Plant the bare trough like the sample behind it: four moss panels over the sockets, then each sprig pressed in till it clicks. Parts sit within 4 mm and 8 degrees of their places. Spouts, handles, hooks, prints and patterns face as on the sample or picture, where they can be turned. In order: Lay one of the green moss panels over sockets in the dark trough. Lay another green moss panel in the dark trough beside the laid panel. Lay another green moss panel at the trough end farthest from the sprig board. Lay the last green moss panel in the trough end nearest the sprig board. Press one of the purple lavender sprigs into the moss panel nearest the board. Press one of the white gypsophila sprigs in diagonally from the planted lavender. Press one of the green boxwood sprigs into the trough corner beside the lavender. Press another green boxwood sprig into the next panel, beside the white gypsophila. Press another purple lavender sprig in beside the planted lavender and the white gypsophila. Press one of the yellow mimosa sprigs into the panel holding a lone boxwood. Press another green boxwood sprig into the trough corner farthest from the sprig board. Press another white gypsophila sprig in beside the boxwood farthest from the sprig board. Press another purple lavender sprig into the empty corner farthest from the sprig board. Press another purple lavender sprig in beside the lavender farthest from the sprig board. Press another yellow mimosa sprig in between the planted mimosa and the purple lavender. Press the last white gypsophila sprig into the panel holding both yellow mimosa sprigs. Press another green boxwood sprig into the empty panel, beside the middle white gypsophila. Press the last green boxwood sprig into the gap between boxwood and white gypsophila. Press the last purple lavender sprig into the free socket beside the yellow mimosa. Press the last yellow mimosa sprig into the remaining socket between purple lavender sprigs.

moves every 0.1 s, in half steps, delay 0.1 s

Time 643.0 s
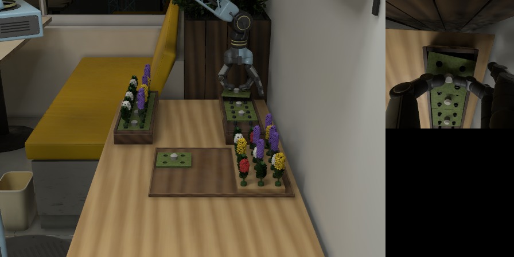C523 R543677761500600501600500504016t500478658i530595676m500517660r470594676e450548726

R503498499509484500500
R503500499512478500500
R501500498512480500500
R500500500509486500500
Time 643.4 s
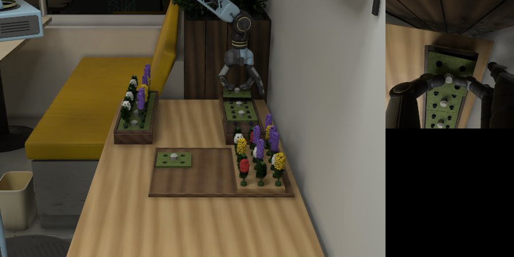C523 R543677761500600507599499516016t500478658i530595676m500517660r470594676e452545723

hold
hold
hold
hold
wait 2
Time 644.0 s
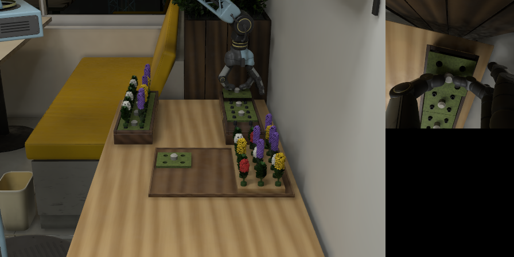C523 R543677761499600509598499519016t500478658i530595676m500517660r470594676e452545722

hold
R498500499
R499504497502500501500
R499508497
R501510498
R499510502
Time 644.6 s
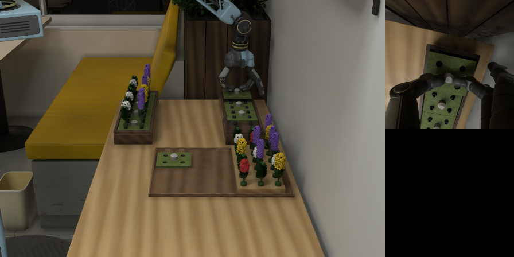C523 R543678761499599510598499519016t500478658i530595676m500517660r470594676e453545721

R499510502
R500510500
R501510498
R500510500
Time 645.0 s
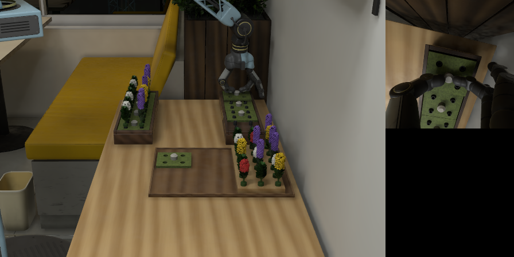C523 R543680761499599510598499519016t500478658i530595676m500517660r470594676e453548721

R500510500
R500510500
R500510500
R500508500
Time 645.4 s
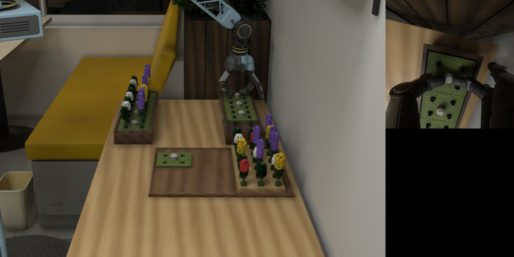C523 R543682761499599510598499519016t500478658i530595676m500517660r470594676e453550720

R500500500
hold
hold
hold
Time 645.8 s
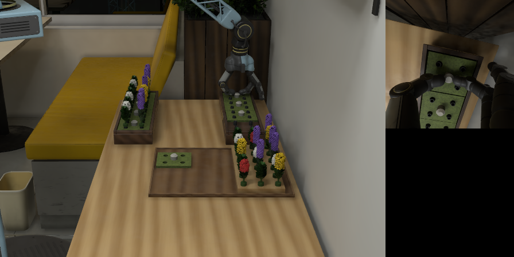C523 R543682761499599510598499519016t500478658i530595676m500517660r470594676e453550720

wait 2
R498498499t500504498m500493497
Rt500501499m500498499
R500498500t500499500m500501500
hold
Rt500498500m500502500
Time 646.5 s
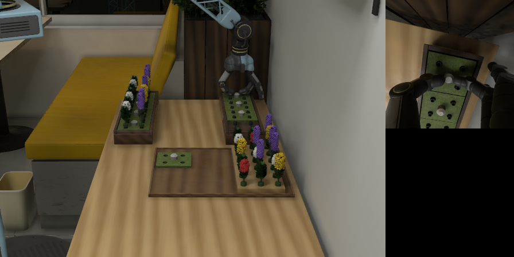C523 R543682761499599510598499519016t500478658i530595676m500517660r470594676e453549720

Rm500502500
Rt500496500i500513493m500506500r500514493
R500496500t500496500i500520489m500506500r500520489
R498486499t500497500i500518490r500522487
R497474494i500515490m500503500r500516489
